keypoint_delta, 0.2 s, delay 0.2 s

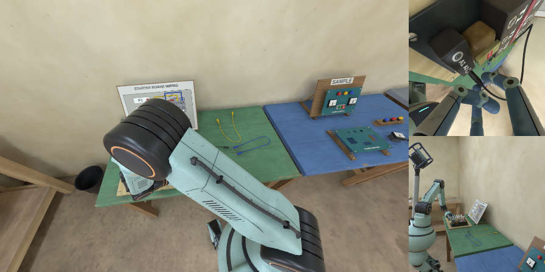R -62 636 275, 65 56 51, 37 -82 43, 26, tips 0 28 103, 15 9 146, -15 9 146. Base. Head -20 53. Camera 718, 0 80 60, 100 0 0

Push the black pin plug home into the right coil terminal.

R501497500501497502498504498t500500499i500500500m500500500 B500500500
